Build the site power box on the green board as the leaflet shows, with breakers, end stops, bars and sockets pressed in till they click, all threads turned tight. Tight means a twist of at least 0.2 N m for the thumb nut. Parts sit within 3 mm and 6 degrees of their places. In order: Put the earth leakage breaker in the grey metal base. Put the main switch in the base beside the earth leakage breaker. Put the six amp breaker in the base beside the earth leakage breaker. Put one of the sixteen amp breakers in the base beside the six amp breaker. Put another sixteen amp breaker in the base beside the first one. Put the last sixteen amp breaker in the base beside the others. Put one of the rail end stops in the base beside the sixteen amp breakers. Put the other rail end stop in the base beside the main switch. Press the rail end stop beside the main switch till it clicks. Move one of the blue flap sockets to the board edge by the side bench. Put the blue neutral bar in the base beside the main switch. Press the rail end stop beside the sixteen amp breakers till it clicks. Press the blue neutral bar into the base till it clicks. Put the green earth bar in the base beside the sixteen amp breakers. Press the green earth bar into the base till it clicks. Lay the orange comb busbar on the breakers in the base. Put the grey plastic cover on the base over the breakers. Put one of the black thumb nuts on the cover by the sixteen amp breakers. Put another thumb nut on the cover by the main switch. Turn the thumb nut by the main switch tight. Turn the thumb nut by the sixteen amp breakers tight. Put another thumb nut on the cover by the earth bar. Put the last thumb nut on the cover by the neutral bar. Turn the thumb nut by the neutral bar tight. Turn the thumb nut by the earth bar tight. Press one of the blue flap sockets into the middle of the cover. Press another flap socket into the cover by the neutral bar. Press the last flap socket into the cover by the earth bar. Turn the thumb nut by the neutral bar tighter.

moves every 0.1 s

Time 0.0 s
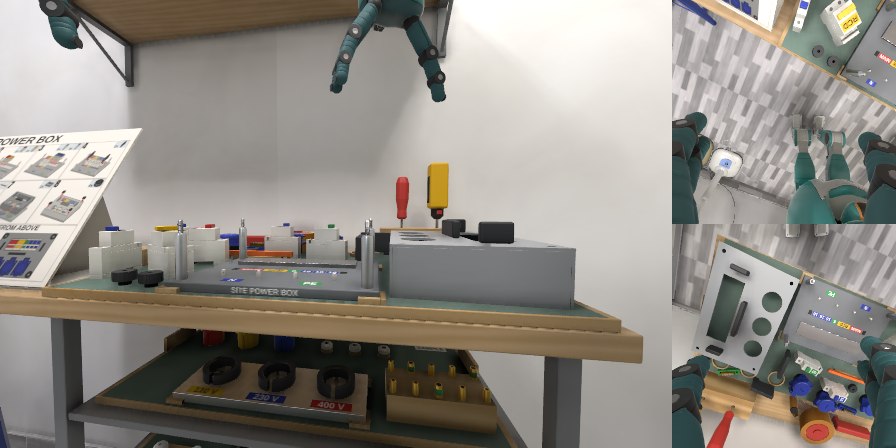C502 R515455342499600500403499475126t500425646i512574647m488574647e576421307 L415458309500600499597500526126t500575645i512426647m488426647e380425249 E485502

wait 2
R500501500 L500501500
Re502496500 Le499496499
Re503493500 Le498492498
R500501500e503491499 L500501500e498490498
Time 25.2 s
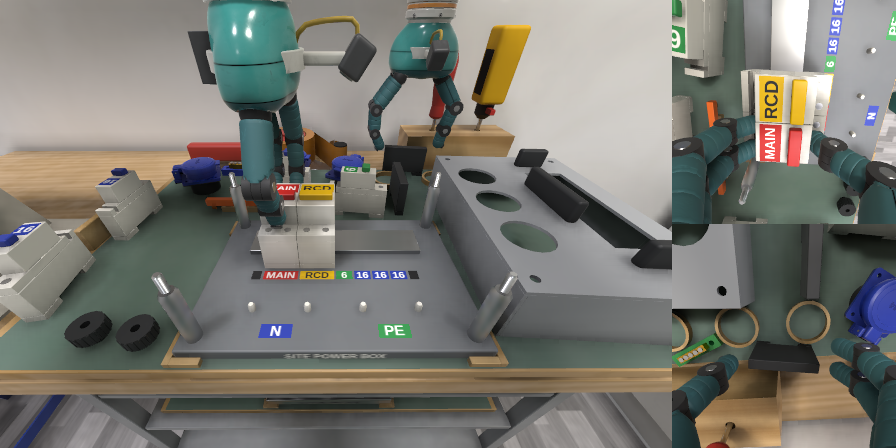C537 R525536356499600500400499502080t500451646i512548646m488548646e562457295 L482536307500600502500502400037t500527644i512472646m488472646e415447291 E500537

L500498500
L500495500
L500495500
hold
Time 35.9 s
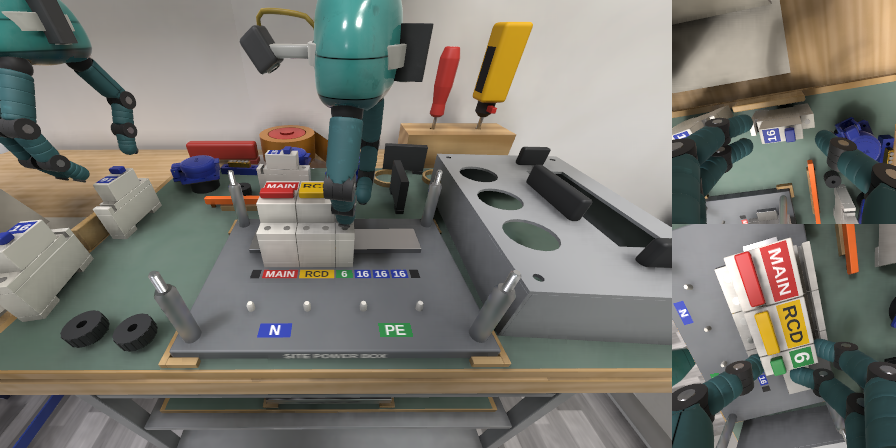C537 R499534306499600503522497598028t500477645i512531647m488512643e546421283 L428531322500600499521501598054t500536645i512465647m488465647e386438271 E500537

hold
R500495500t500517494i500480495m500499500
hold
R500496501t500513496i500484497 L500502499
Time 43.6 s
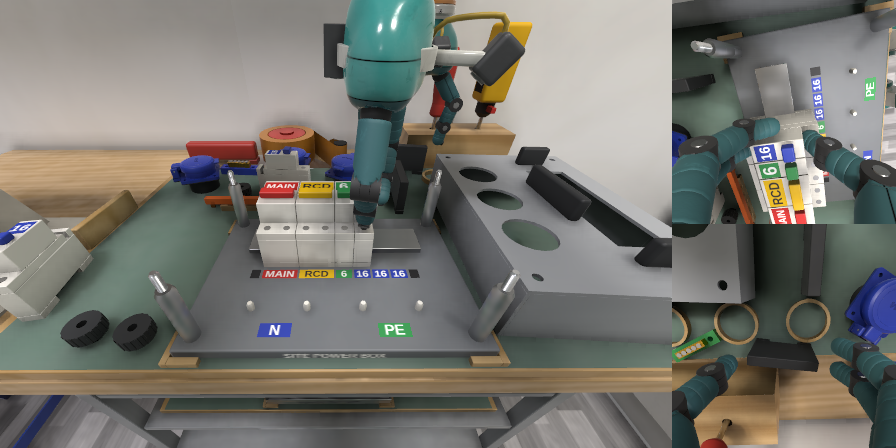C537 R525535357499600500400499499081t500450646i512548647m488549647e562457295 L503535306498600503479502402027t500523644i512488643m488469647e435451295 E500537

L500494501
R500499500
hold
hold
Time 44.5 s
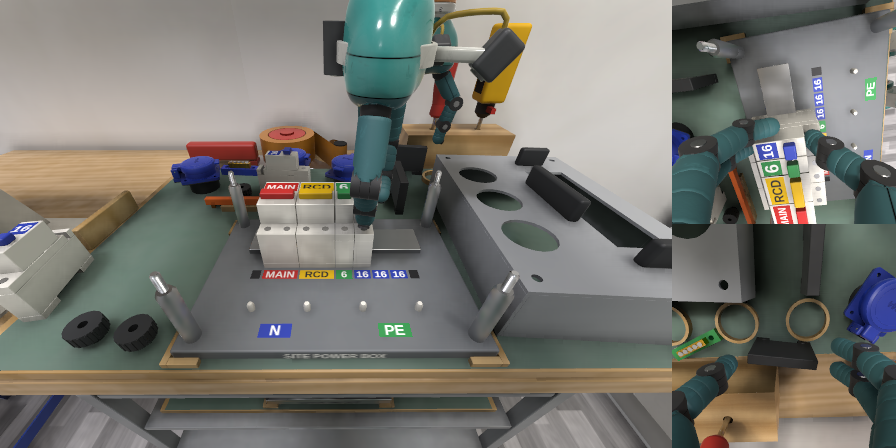C537 R525535357499600500400499499081t500450646i512548647m488549647e562456295 L503535306498600503479503402031t500526646i512488643m488468647e435451294 E500537

L500499500t500503500i500495501m500495500
L500494499t500509499i500484502m500493499
L499488499t500506499i500487502m500500499
L494482498t500507500i500484503m500498500
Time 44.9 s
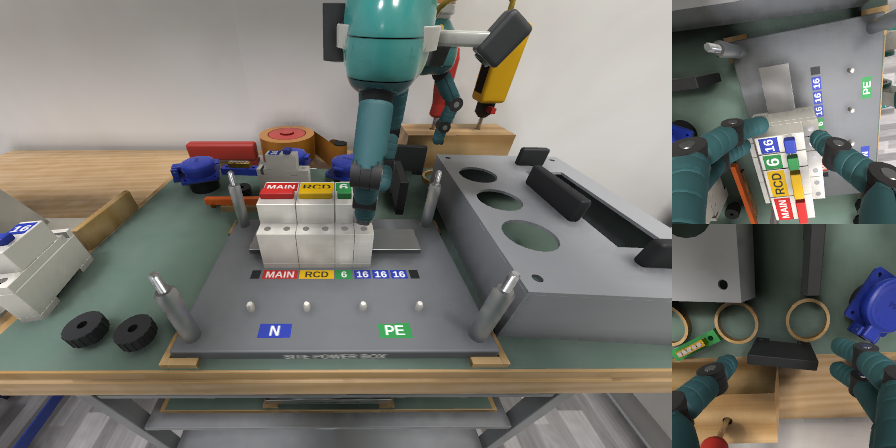C537 R525535357499600500400499499081t500450646i512548647m488549647e562456295 L503532306498600503479503402046t500533645i512476645m488463647e434449294 E500537

L486479498500499501500i500489502m500501500e486483495
L470486495499498500500m500501500e472485493
L455495493499497500500i500496500
L443502492499496500500
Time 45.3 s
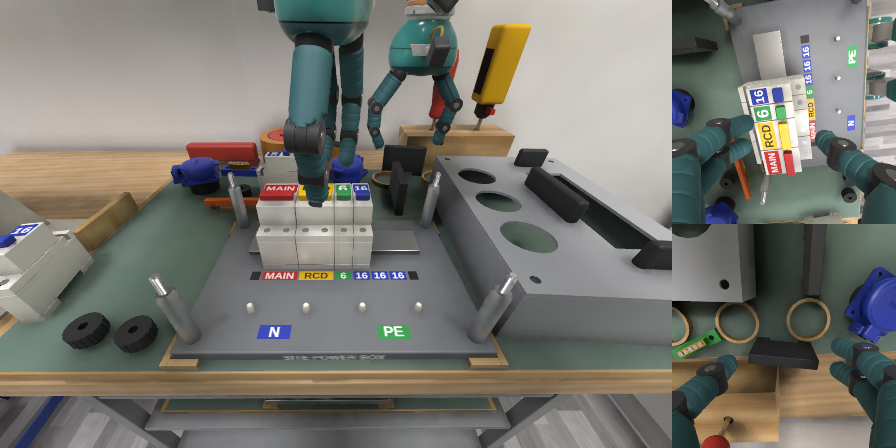C537 R525535357499600500400499499081t500450646i512548647m488549647e562457295 L490526304498600503482503402054t500536645i512466647m488464647e422443291 E500537

L437504491499495500500
L434505490498495500500
L434506490498495500500e442498470
L435506490499495500500e444497464
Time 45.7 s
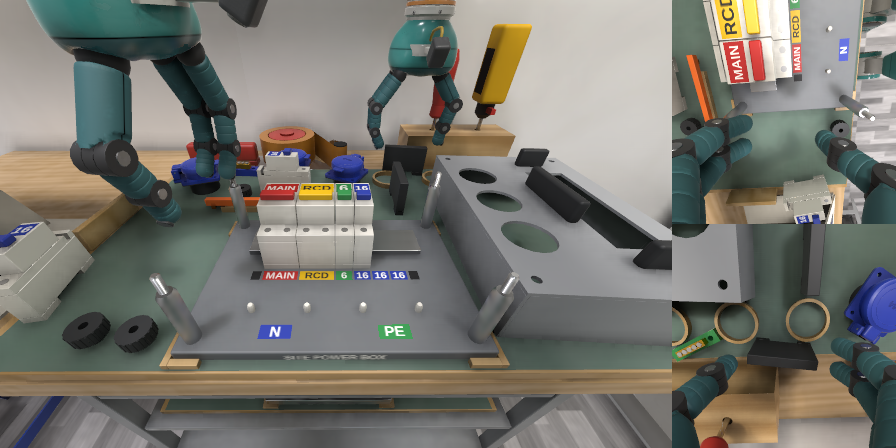C537 R525535357499600500400499499081t500450646i512548647m488549647e562457295 L462528300499600501489501401054t500536645i512465646m488464647e396443280 E500537

L436505490499495500500e449500460
L439505491499496500500e455501458
L445505492499496500500
L460504494499497500500
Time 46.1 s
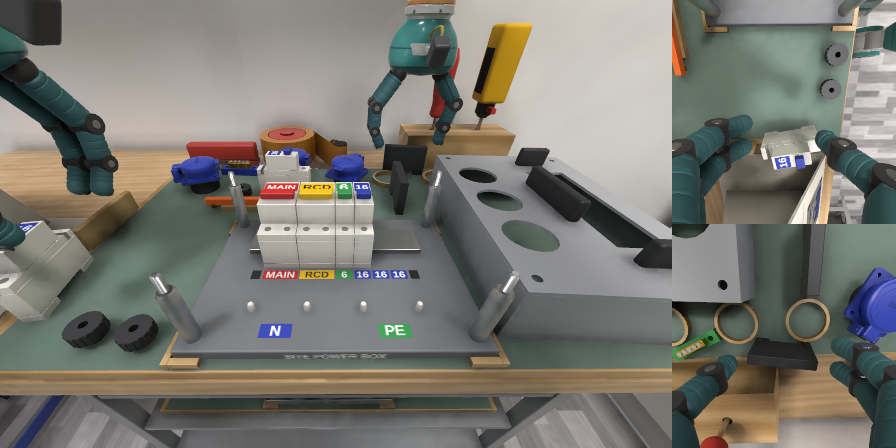C537 R525535357499600500400499499081t500450646i512548647m488549647e562457295 L435530296500600500496500400055t500536645i512465646m488464647e375443262 E500537

L476502496
L490501499500499501500
L497500500
hold
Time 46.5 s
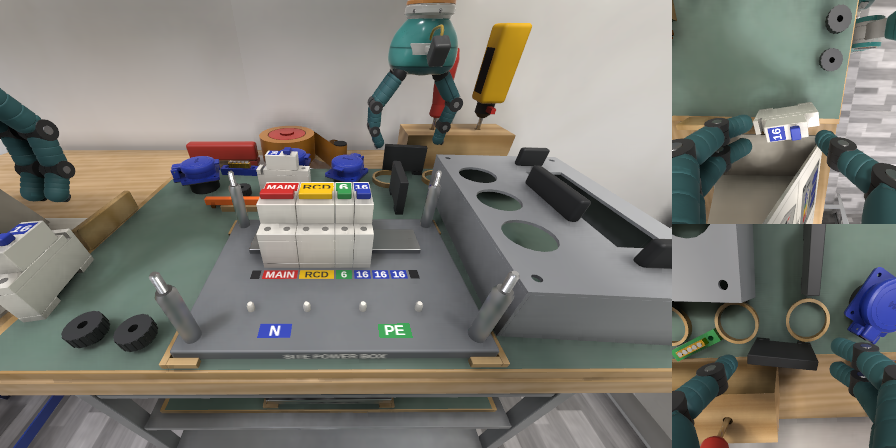C537 R525535357499600500400499499081t500450646i512548647m488549647e562457295 L428531294499600500498500400055t500536645i512465646m488464647e371444257 E500537

hold
L501503499499500500500
L501507498499499499500
L501513498
L500516499500500500500t500496500i500504500m500504500
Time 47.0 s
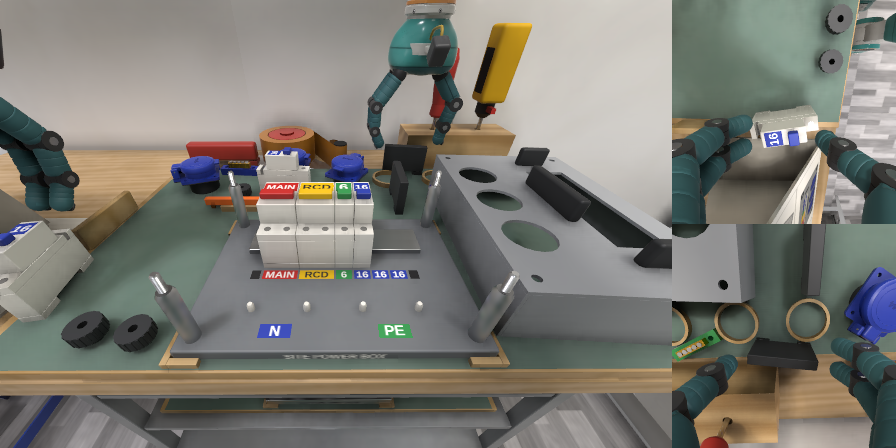C537 R525535357499600500400499499081t500450646i512548647m488549647e562457295 L429534294500600499499499400055t500536645i512465646m488464647e372445258 E500537

L500513500t500497500i500502500m500502500
L500509500t500493499i500505499m500505499
Lt500499500i500501500m500501500
L500501500t500495499i500504499m500504499
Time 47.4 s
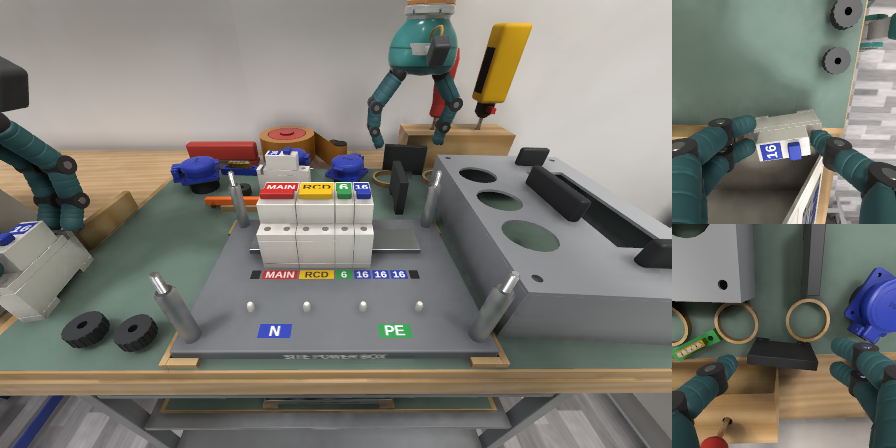C537 R525535357499600500400499499081t500450646i512548647m488549647e562457295 L429538294500600499498499400046t500531645i512469646m488468646e372447259 E500537

Lt500497500i500503500m500503500
Lt500496500i500504500m500505500
Lt500501501i500504501
Li500504501m500504501
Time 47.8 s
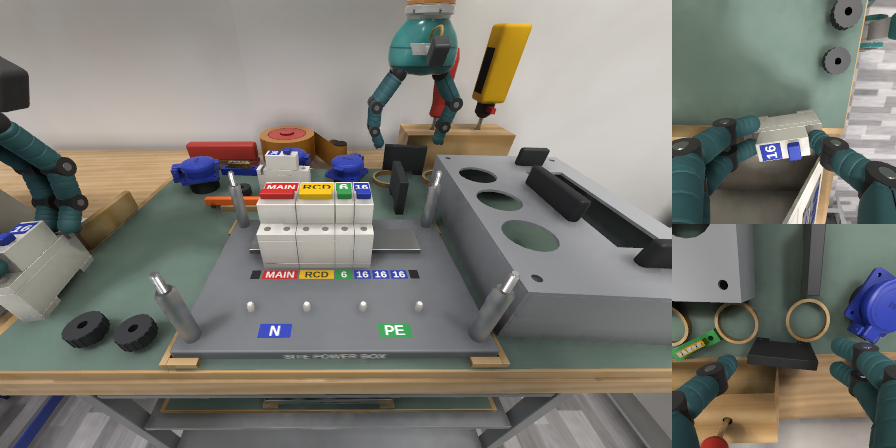C537 R525535357499600500400499499081t500450646i512548647m488549647e562457295 L429538294500600499498499400041t500529645i512472646m488471646e372447259 E500537

Li500504500m500499500
L500501500t500497500i500501500m500501500
L500501500t500492498i500503499m500504499
Lt500488497i500505498m500508498
